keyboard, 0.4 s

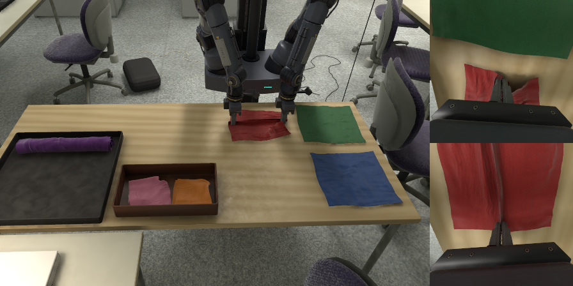R 90 909 1148, 0 100 0, 5 0 -100, 2. L 310 910 1159, 0 100 0, 5 0 -100, 2. Base. Camera 927, 1 67 74, 100 -1 0

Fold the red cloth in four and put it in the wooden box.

R> d1 r44 w1 i1 x2 L> r44 w1 i1 x2
